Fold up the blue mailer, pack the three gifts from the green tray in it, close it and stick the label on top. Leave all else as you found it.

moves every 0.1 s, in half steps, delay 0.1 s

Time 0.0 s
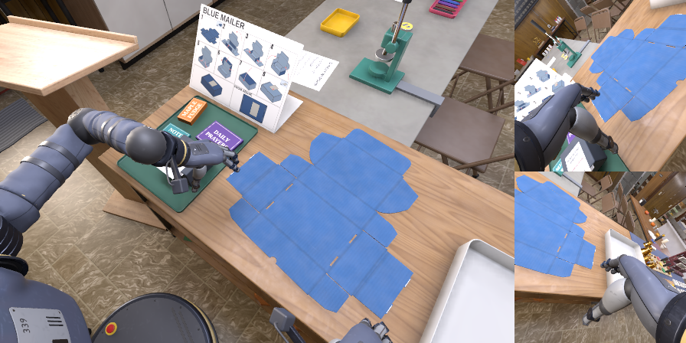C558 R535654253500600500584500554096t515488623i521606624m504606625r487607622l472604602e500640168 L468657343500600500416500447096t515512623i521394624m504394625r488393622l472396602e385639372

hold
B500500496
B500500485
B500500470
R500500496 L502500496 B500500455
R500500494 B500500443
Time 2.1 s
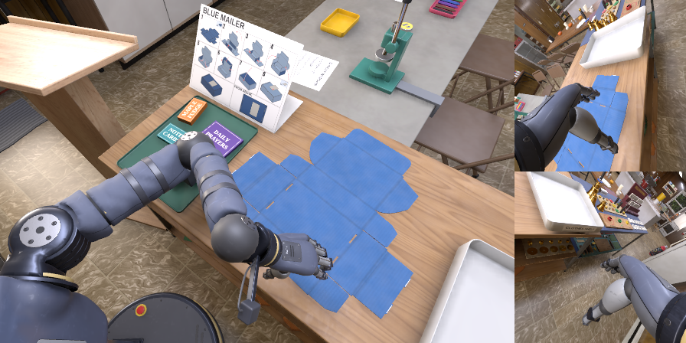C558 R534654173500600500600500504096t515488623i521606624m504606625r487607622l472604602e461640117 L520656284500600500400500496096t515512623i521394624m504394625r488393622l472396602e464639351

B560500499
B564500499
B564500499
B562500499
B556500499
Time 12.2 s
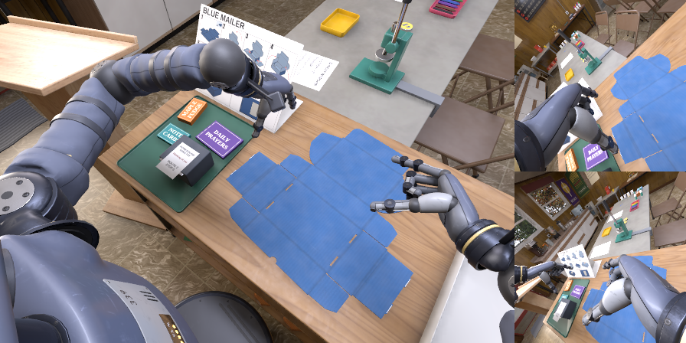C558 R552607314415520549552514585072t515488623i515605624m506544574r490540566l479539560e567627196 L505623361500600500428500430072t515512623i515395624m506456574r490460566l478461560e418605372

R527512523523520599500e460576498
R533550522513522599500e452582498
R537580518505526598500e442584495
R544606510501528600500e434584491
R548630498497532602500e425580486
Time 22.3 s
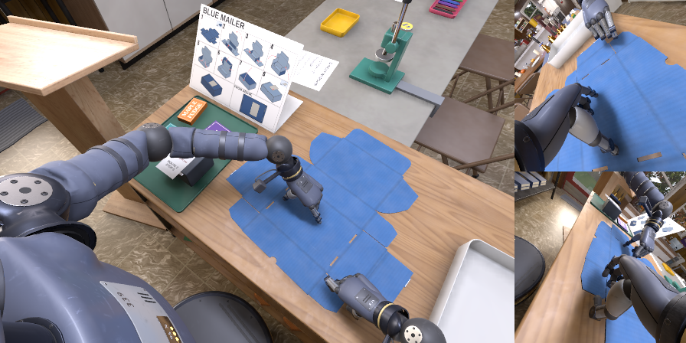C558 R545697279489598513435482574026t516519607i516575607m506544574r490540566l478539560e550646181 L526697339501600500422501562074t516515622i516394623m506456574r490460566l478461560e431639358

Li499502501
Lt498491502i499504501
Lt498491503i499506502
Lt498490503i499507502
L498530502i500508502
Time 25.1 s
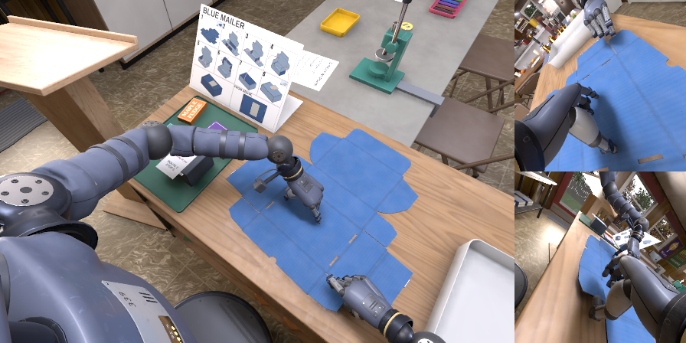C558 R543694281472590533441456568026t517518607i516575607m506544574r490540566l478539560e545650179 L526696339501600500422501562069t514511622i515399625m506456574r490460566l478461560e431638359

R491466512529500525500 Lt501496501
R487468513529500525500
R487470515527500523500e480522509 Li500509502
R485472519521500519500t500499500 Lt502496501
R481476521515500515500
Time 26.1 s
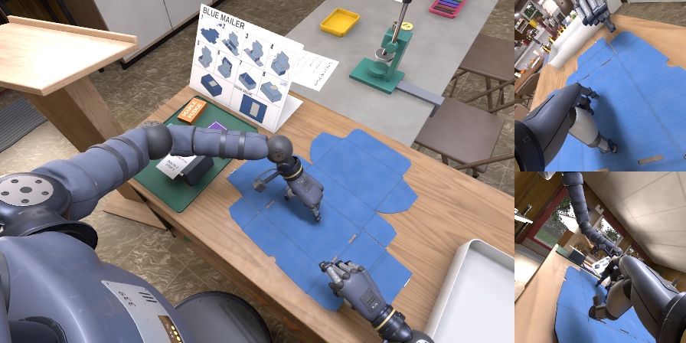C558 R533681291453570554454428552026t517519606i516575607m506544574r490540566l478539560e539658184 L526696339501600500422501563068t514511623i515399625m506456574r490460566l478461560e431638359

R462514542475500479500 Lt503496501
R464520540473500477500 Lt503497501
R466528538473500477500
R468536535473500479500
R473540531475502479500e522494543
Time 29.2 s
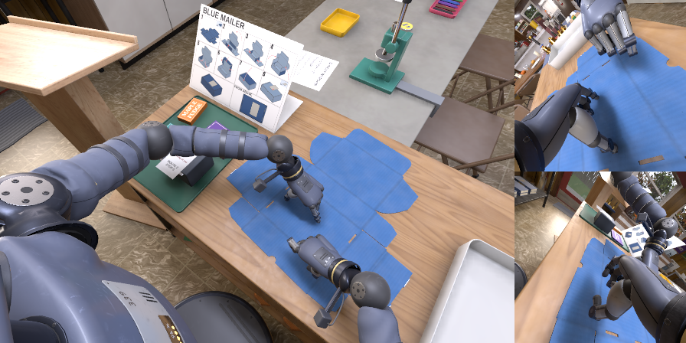C558 R525690298484597519436475573026t517519606i516575607m506544574r490540566l478539560e552650194 L526696339502600500422502563068t515512623i515400625m506456574r490460566l478461560e431638359

R563496437494500496500 Lt504497500
R563498439494500496500 Li500508501
R561500441494500496500
R548516452494500498500 Lt505496501
R531540471496502498500 Lt506496502i500509502
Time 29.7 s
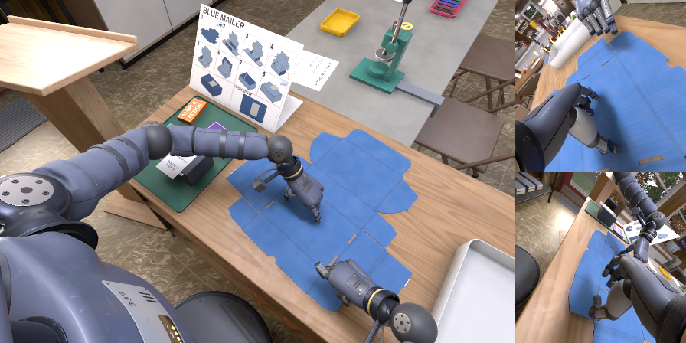C558 R540689283488598515436481574026t517519606i516575607m506544574r490540566l478539560e554642183 L526696339502600500422502563068t515512622i515400625m506456574r490460566l478461560e431638359

R517544487 Lt505496501
R506528496
R504510500
R502504500
hold
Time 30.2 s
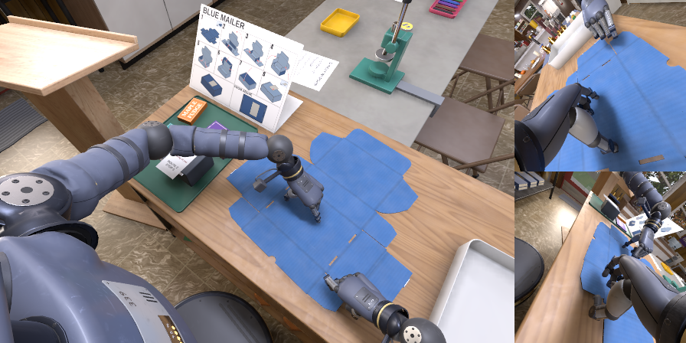C558 R544696279489598514436482575026t517519606i516575607m506544574r490540566l478539560e553642180 L526696339501600500422501563068t516511622i515400625m506456574r490460566l478461560e431638359

Lt503496501
hold
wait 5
R500514504
R498526506 Lt503497500
R498526504
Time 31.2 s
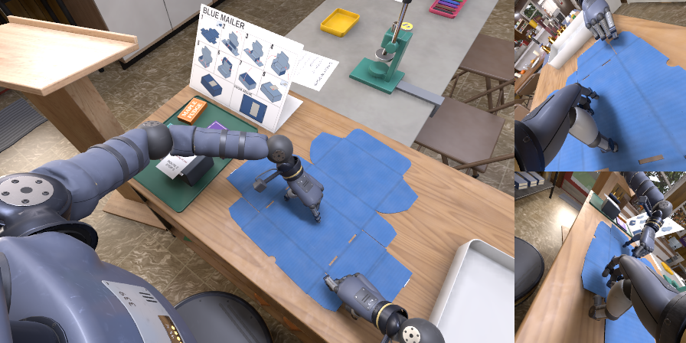C558 R544698279489598514436482575026t517519606i516575607m506544574r490540566l478539560e553643180 L526696339501600500422501563068t516511623i515400625m506456574r490460566l478461560e431638359

R498514504 Li500509502
R498506508 Lt504497501
R493504512t500500501 Lt503497501
R491504512
R492504510t500499501
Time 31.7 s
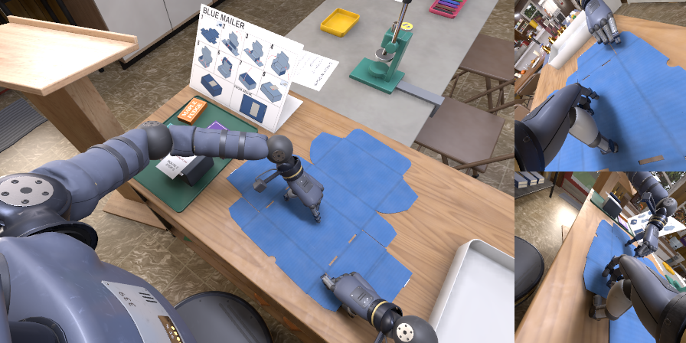C558 R543700281489599513436483575026t517519606i516575607m506544574r490540566l478539560e552645182 L526696339502600500422501563068t516511622i515400625m506456574r490460566l478461560e431638359

R494504508
R496502508
R496500506502500504500t500501500
R498498504506500506500
R498494504514500511500
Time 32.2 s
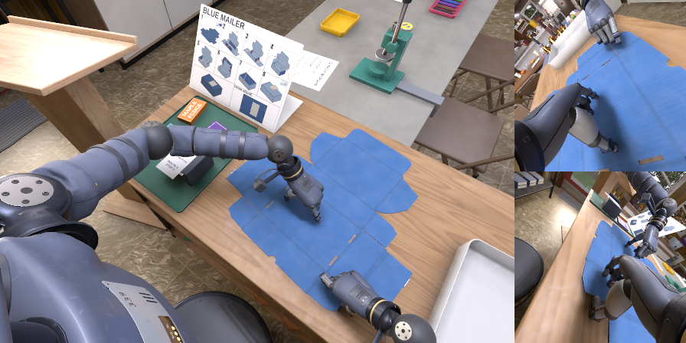C558 R542699281488598515436481575027t516517607i516575607m506544574r490540566l478539560e552645182 L526696339501600500422501563067t516511623i515400625m506456574r490460566l478461560e431638359

R500488504517500515500
R500482502521500519500t500502499
R498478502525498521500
R498476504527500523500t500503499
R496472506529500525500t500502499
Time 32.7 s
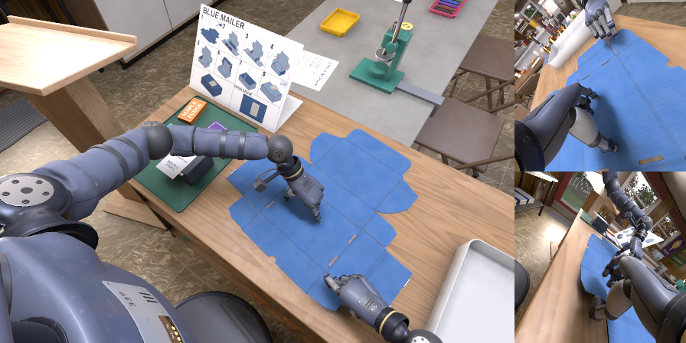C558 R542694281472590533441456568026t516518607i516575607m506544574r490540566l478539560e548647178 L526696339501600500422501563067t516511623i515400625m506456574r490460566l478461560e431638359

R494470508529500525500e478518497
R492468510529500525500t500502500e478520503
R489466514529500523500e478526507
R485468517527500521500e477528511
R483472521523500519500t500501500
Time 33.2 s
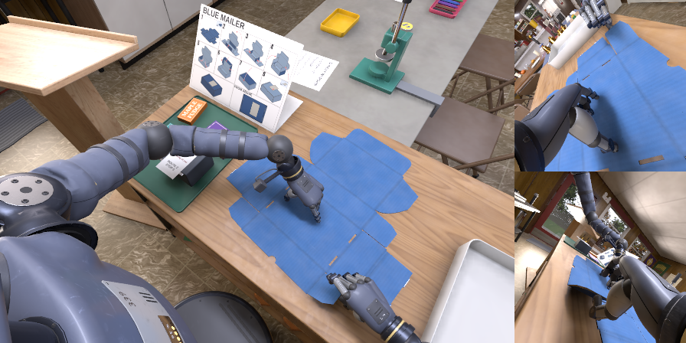C558 R539685284454571554454429554025t516519606i516575607m506544574r490540566l478539560e542653179 L526696339501600500422501563067t516511623i515400625m506456574r490460566l478461560e431638359

R481476523515500515500
R479486525506500506500
R479494529496500498500
R474500535486500489500t500500501
R468504539481500485500
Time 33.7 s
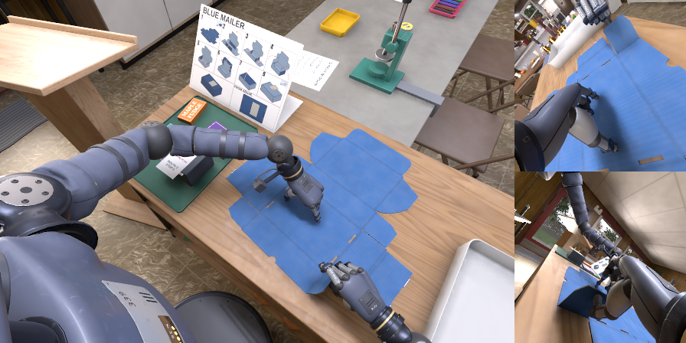C558 R533681290451566557457425551025t516520606i516575607m506544574r490540566l478539560e540656181 L526696339501600500422501563067t516511623i515400625m506456574r490460566l478461560e431638359

R464510540477500481500t500499500
R462516542475500479500e533482526 Li501509502
R464522542473500479500e536482534
R466528540473500477500t501499500
R468536537473500477500
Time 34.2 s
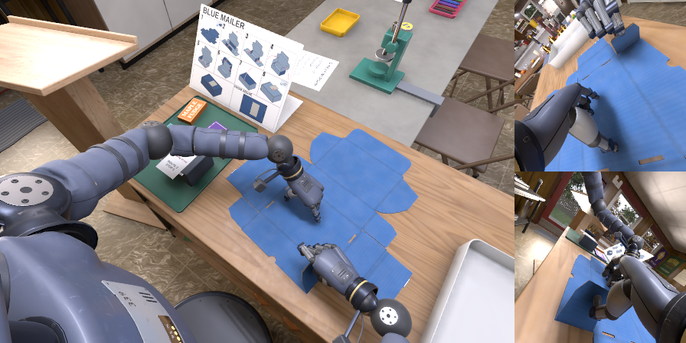C558 R523687300468587537443451566026t516519606i516575607m506544574r490540566l478539560e549652191 L526696339501600500422501563067t516511623i516400625m506456574r490460566l478461560e431638359

R473540531475500479500 Li500509502
R481540523477502481500
R487536517481502485500t500500501
R494528510488500489500
R498520506494500496500t501500500
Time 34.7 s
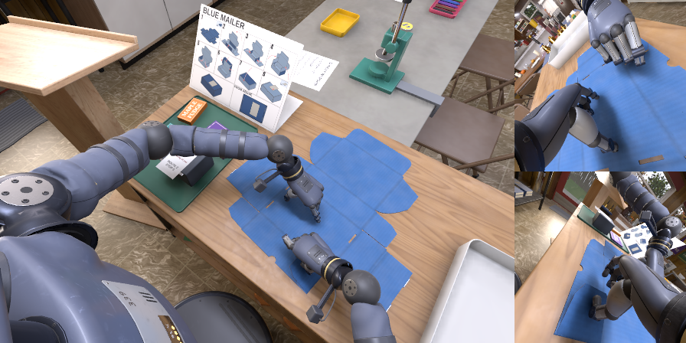C558 R518696305482596521438472573026t517518607i516575607m506544574r490540566l478539560e551652200 L526696339501600500422501563067t516510623i516400625m506456574r490460566l478461560e431638359

Rt500501500
R500508502498500500500
Rt499500501 Li500508501
hold
hold
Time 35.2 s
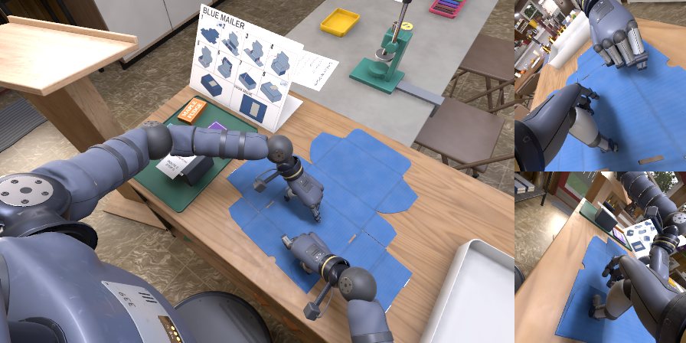C558 R518697305484597519437475574025t517519606i516575607m506544574r490540566l478539560e551652202 L526696339501600500422501563067t516510623i515400625m506456574r490460566l478461560e431638359

hold
Li501509502
Rt499499501
hold
R500506502502500502500
R506488498508498506500
R512468491514498511500
R525452477519500517500 Li500509502
R534448464525500523500
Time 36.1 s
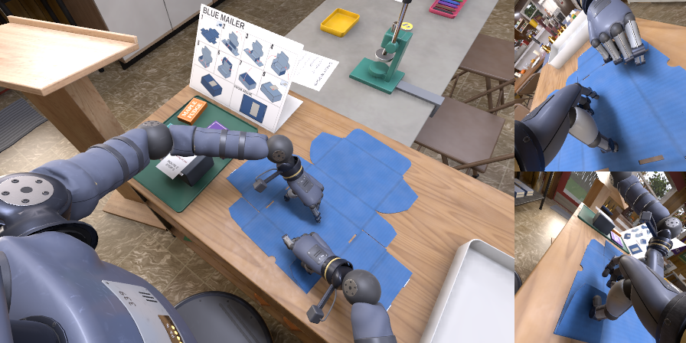C558 R519692304479594525438467571026t516518607i516575607m506544574r490540566l478539560e552651196 L526696339501600500422501563067t517510623i516400625m506456574r490460566l478461560e431638359

R544456456527500523500
R552468454523500519500
R566482459508500506500t501500499
R580492466490500494500
R589496474483500487500
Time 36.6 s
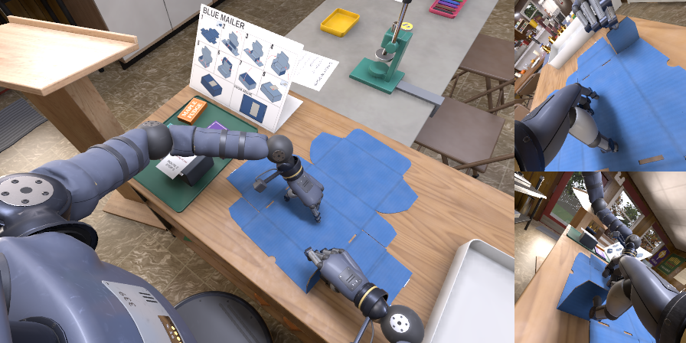C558 R531683294467585540444448565026t516518607i516575607m506544574r490540566l478539560e550648184 L526696339501600500422501563067t516510623i515400625m506456574r490460566l478461560e431638359

R591502478483500487500e532464506
R591508482485500487500
R593512486486500489500
R593516488488500491500
R593518490488500491500
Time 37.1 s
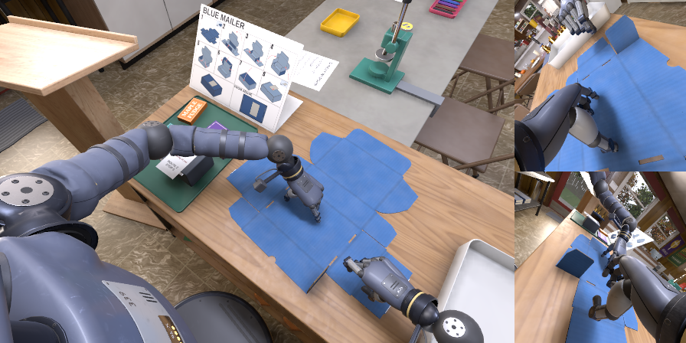C558 R557684287477594527439465571026t517518606i516575607m506544574r490540566l478539560e558640188 L526696339501600500422501563067t516510623i515400625m506456574r490460566l478461560e431638359

R590518492488500491500
R584522494488500491500
R562540495486500489500
R532556496487500487500
R514546499490500492500
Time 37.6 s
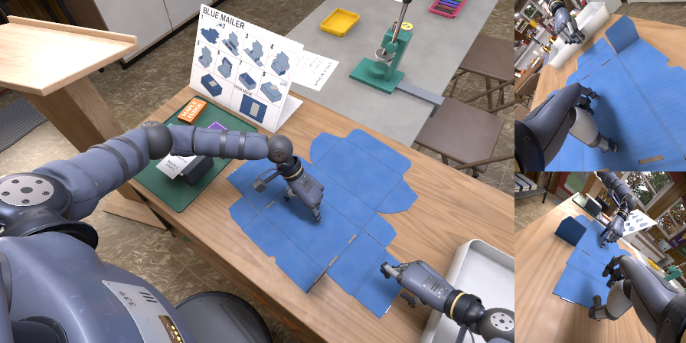C558 R577690285484597518437476574026t517518606i516575607m506544574r490540566l478539560e561639196 L526696339501600500422501563067t516510623i515400625m506456574r490460566l478461560e431638359

R506526500494500496500
hold
hold
R502502502
hold
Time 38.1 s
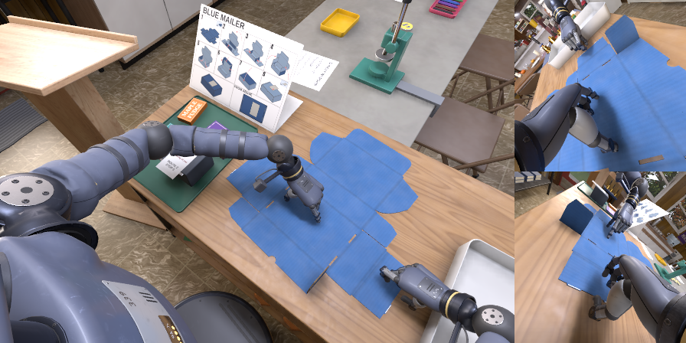C558 R579697284488598513436483575026t517518606i516575607m506544574r490540566l478539560e560640199 L526696339501600500422501563067t516510623i515400625m506456574r490460566l478461560e431638359

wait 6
R502512500
R500522500
R500522502 Li500509502
R500514504
R498506506
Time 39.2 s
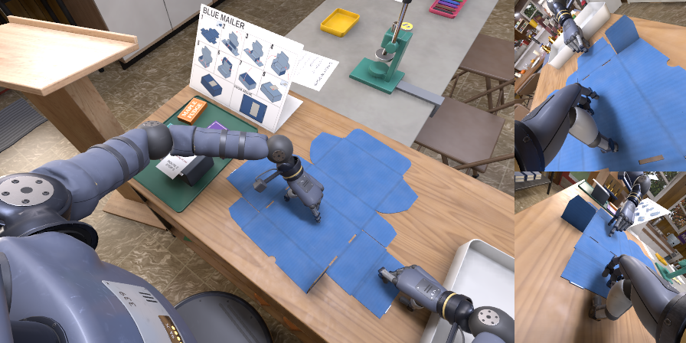C558 R579700284488598513436482575026t517518606i516575607m506544574r490540566l478539560e560641199 L526696339501600500422501563067t516510623i515400625m506456574r490460566l478461560e431638359

R494506510
R491506512500500500500
R492506510t500501500
R496504506
R498502504
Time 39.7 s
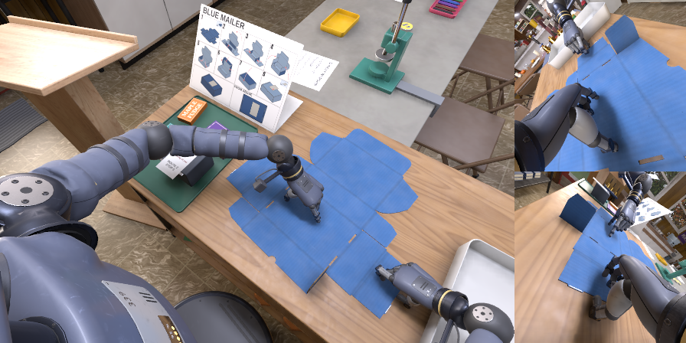C558 R577700286489599513436483575026t516518606i516575607m506544574r490540566l478539560e559642200 L526696339501600500422501563067t516510623i515400625m506456574r490460566l478461560e431638359

R498500504504500504500t500501500
R500498504508500506500e500498498
R500494502512500511500
R500488502515500515500
R500482502521500517500
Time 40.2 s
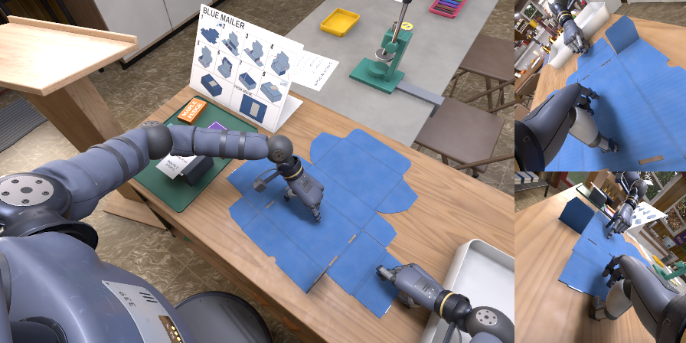C558 R577699286484597519437475574026t516518607i516575607m506544574r490540566l478539560e559642199 L526696339501600500422501563067t516511623i515400625m506456574r490460566l478461560e431638359

R500478502525500521500
R498476504527500523500
R496474506529498523500t500502499
R494470508531498525500
R489468514531500525500
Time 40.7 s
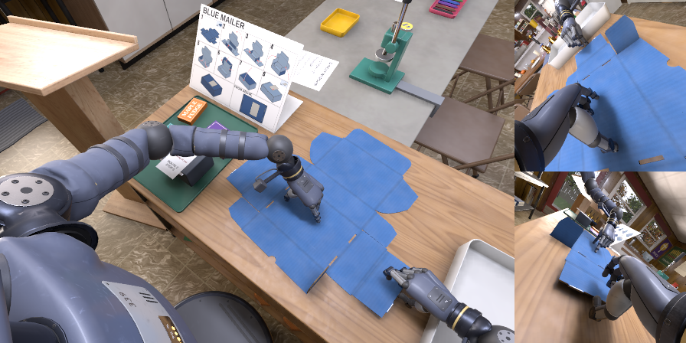C558 R577692286466585540445447565027t516518607i516575607m506544574r490540566l478539560e557646200 L526696339501600500422501563067t516511623i515400625m506456574r490460566l478461560e431638359

R485468517529500525500
R481468521527498523500
R477474525521498519500
R475482529515498515500
R473494531
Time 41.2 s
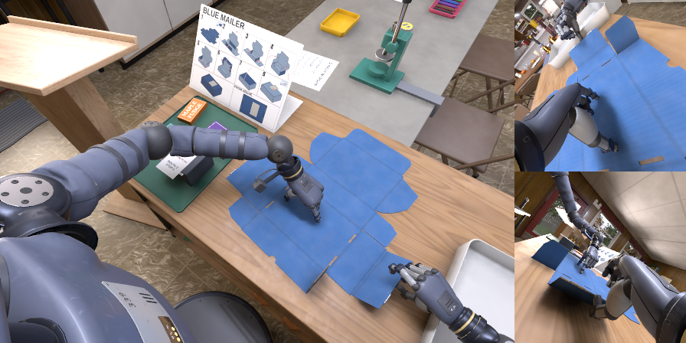C558 R573682290452566557457425550024t516520605i516575607m506544574r490540566l478539560e554650203 L526696339502600500422501563067t517510623i515401625m506456574r490460566l478461560e431638359

R474504533502500502500e494506504
R472502533496500498500t500496502
R472490533492500496500t500494502
R477468529492500494500t500497501
R477458527490500492500t499498501
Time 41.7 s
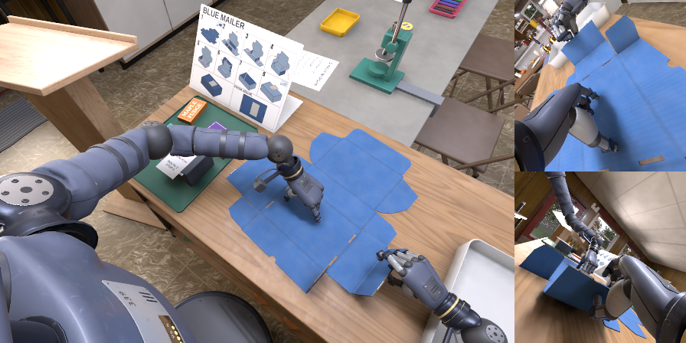C558 R567679297452568556456426551026t516518607i516575607m506544574r490540566l478539560e553650202 L526696339501600500422501563067t517510623i515401625m506456574r490460566l478461560e431638359

R470456535488500489500
R462456542486500489500
R454462550483500487500t500501500
R449472556479500483500t500502499e523476517
R447482558479500483500e523474527
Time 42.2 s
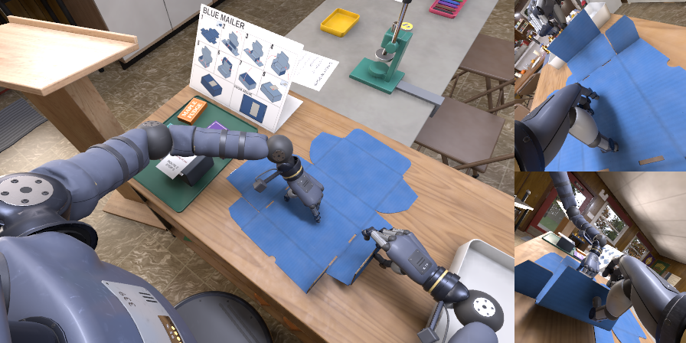C558 R558669305459578548449437559028t516517607i516575607m506544574r490540566l478539560e556646202 L526696339501600500422501563067t517510623i515401625m506456574r490460566l478461560e431638359

R449492558479500483500
R451502556481500483500
R456508550483500485500
R466512538486502489500
R477512529492502494500t501501499
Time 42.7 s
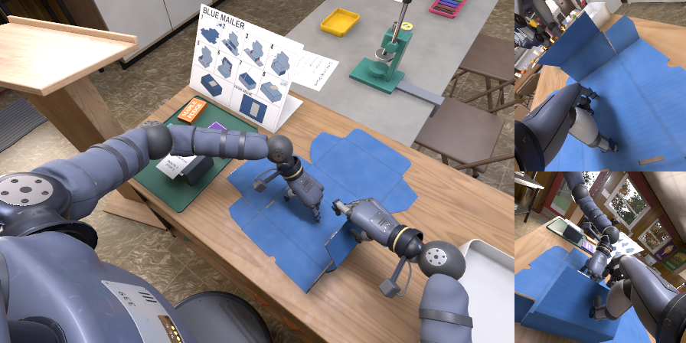C558 R545668318472591532441458569026t516518606i516575607m506544574r490540566l478539560e560641212 L526696339501600500422501563067t517510623i515401625m506456574r490460566l478461560e431638359

R487508515496500496500
Rt501501500
Rt501500500
hold
Rt500500501
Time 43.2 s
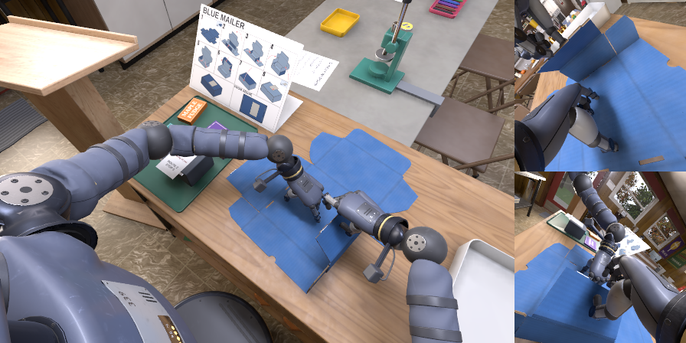C558 R541669321476593529440463570025t517519606i516575607m506544574r490540566l478539560e560641215 L526696339501600500422501563067t517510623i515401625m506456574r490460566l478461560e431638359

hold
R502504502t500499501 Li501508501
R502506502t500499500
Li501508502
Rt499499500
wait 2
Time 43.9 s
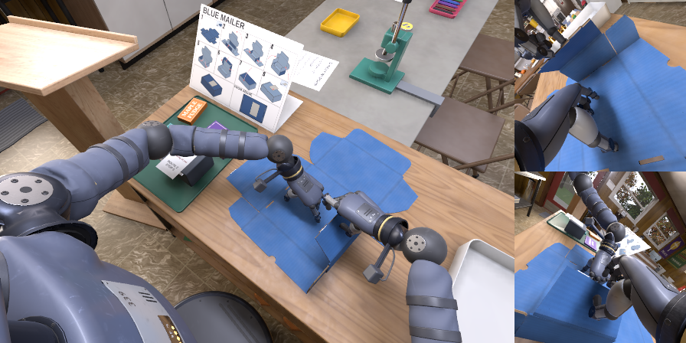C558 R541669321476593529440463570026t517519606i516575607m506544574r490540566l478539560e560641215 L526696339501600500422501563067t517510623i516401625m506456574r490460566l478461560e431638359

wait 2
Rt501500500
Li500507501
hold
R512496493500500502500
R533482470504500504500
R555476449506500506500t501500500
R565486437508500506500e507488444
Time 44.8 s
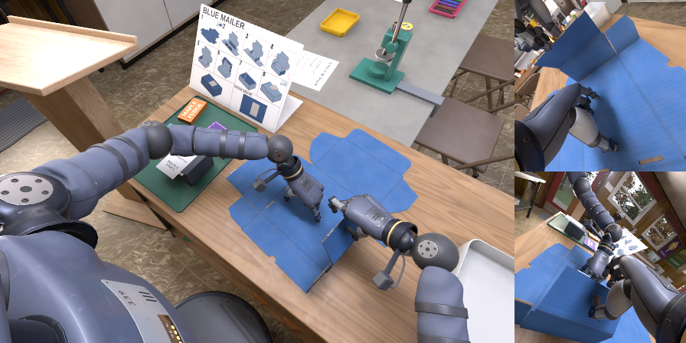C558 R546667317475592530440460570026t517518606i516575607m506544574r490540566l478539560e561640213 L526696339501600500422501563067t517510623i515400625m506456574r490460566l478461560e431638359

R565502437506500506500 Li501508502
R563516441
R568522461500502500500t499500500
R584518496496506498500
R593514528492510496500
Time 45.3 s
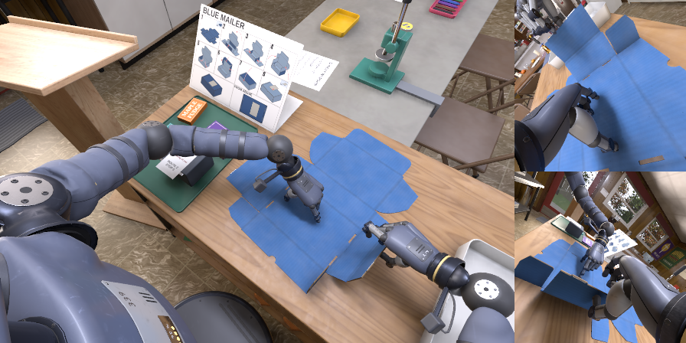C558 R566669304473590534443457570026t517518606i516575607m506544574r490540566l478539560e562638203 L526696339502600500422501562067t517510623i515400625m506456574r490460566l478461560e431638359

R588514554488510493500t499500500
R577520564486510491500
R567528567486510489500e507470596
R549546558485510487500e500476584
R526570539485506487500e489494564
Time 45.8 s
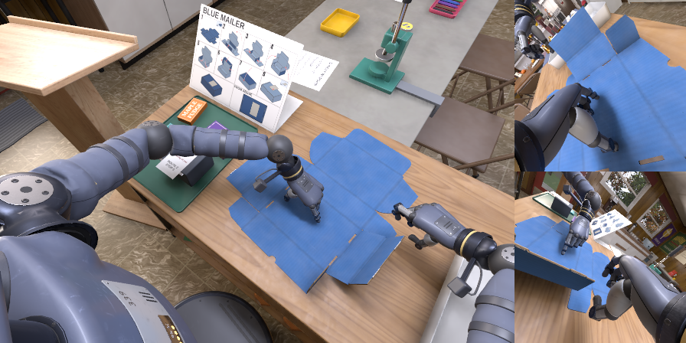C558 R584674317481595527447467578026t516518606i516575607m506544574r490540566l478539560e564633222 L526696339501600500422501562067t517510623i516400625m506456574r490460566l478461560e431638359

R505588522484504489500e484510543
R496594510486504489500e484518531 Li500508501
R496580506488502491500
R496550504492502496500
R500522504 Li500508502
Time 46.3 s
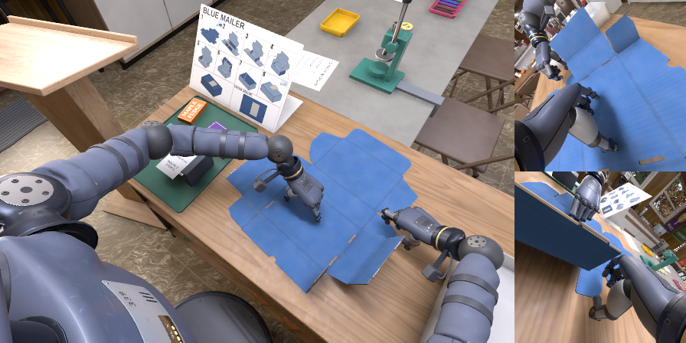C558 R585695321490598515447482583026t516518606i516575607m506544574r490540566l478539560e559635236 L526696339501600500422501563067t517510623i516400625m506456574r490460566l478461560e431638359

R500508502
hold
hold
hold
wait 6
R502514502
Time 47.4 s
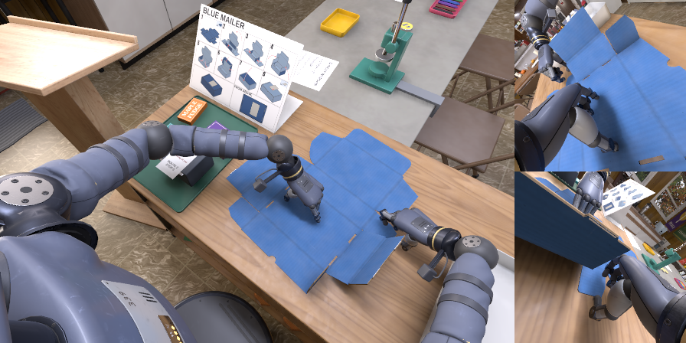C558 R585696321490598515447482583026t516518606i516575607m506544574r490540566l478539560e559635236 L526696339501600500422501563067t517510623i515401625m506456574r490460566l478461560e431638359

R502526502
R502526504
R500516504
R498506508
R494504508
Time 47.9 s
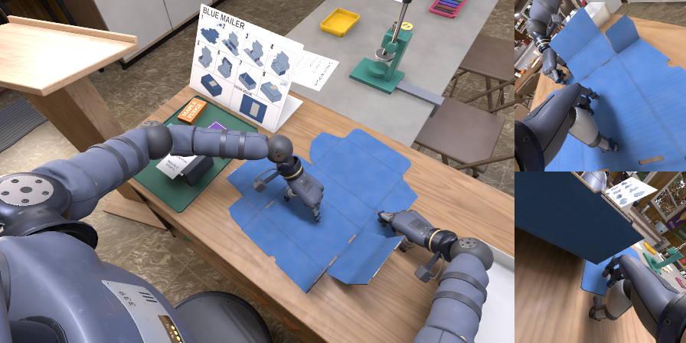C558 R585700321490598515447482583026t516518606i516575607m506544574r490540566l478539560e558636239 L526696339501600500422501563067t517510623i515401625m506456574r490460566l478461560e431638359

R492504510
R494504510
hold
R498502506
R498500506504500502500
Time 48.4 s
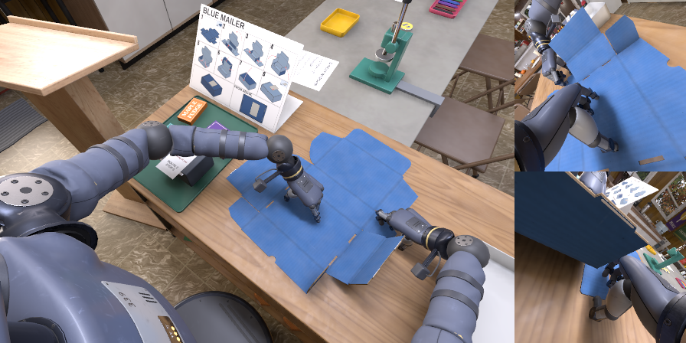C558 R584700323491598515447483583027t516517607i516575607m506544574r490540566l478539560e557636239 L526696339502600500422501563067t517510623i515401625m506456574r490460566l478461560e431638359

R498498504508500504500t501502500
R498494504514500509500
R498488504518498511500
R500482502523500515500t501503499
R500478502527500517500
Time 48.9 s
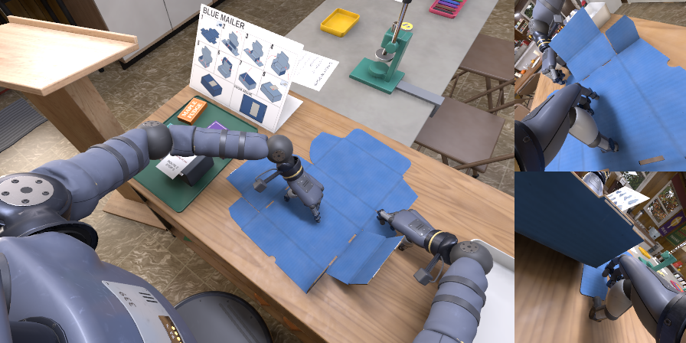C558 R584698323486596523448473581027t516517607i516575607m506544574r490540566l478539560e557638237 L526696339501600500422501563067t517510623i515401625m506456574r490460566l478461560e431638359

R498476504531500520500
R496472506533500520500
R492470508533500522500t502503499
R489468512533500522500
R485468515531498520500t502503499
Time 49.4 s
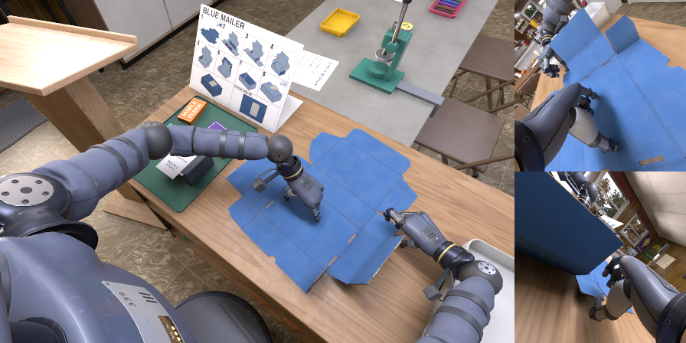C558 R583690323470583547455444570026t516518606i516575607m506544574r490540566l478539560e556640237 L526696339502600500422501563066t517510623i515401626m506456574r490460566l478461560e431638359

R481470519529498517500
R477474525523500515500
R475480527517500513500
R475492529508500506500t501499501
R476502533496500500500t501497502
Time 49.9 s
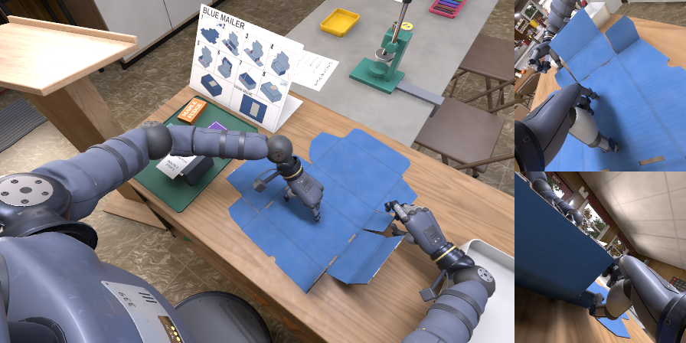C558 R578680328459564565465423554021t517523605i516575607m506544574r490540566l478539560e553641241 L526696339502600500422501563066t517510623i515401626m506456574r490460566l478461560e431638359

R470510539486500493500t500495502 Li501507501
R466506544481500487500t500496501e499512484
R464510542475500485500t499497501e503506486
R464514542473500483500e502498498
R464522542471500483500e500494510
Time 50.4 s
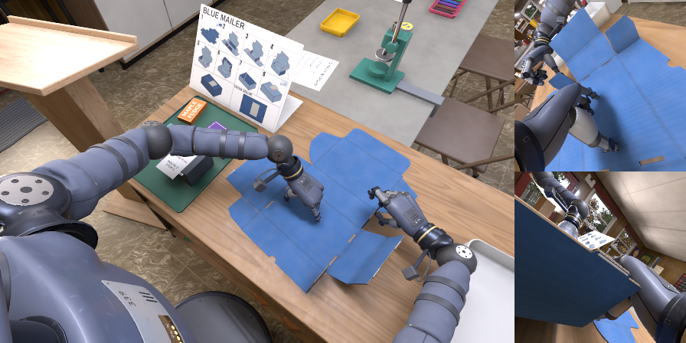C558 R569683337466578553458437565027t517518607i516575607m506544574r490540566l478539560e552643239 L526696339502600500422501562066t517510623i515401625m506456574r490460566l478461560e431638359

R464530542471500481500e499488520
R468538537471502483500
R475542531471502483500t500501500
R481540525475500485500
R487536517481500487500
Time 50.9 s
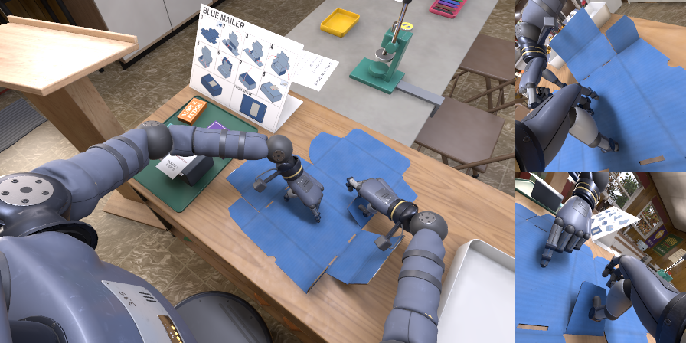C558 R561692345481593530450464579027t516517607i516575607m506544574r490540566l478539560e551640247 L526696339502600500422501562066t517510623i515401625m506456574r490460566l478461560e431638359

R494530510486500491500
R498520506492500496500
R502510504t500501499
Rt499501500
hold
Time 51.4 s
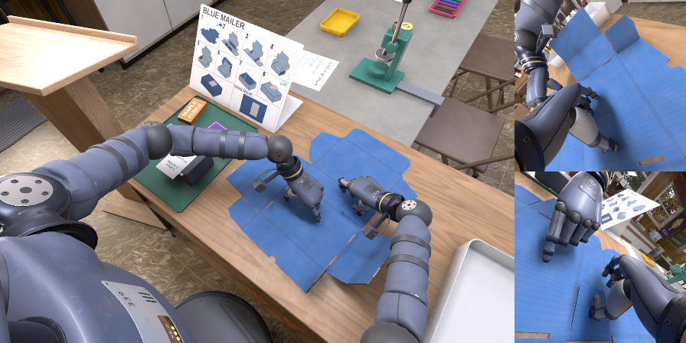C558 R560697347486597522448474581026t517518606i516575607m506544574r490540566l478539560e550639250 L526696339502600500422501562066t517510623i515401625m506456574r490460566l478461560e431638359

R500506502
hold
Li501508502
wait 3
R504486496508498504500t499498501i499502501 L478484507t500494502i500508502
R511464488514498509500t496490509i498510510 L457450512500502502500t499485502i500513500
R523448475523500515500t495483517i499515518 L437442513496502496500t498484495i500509494
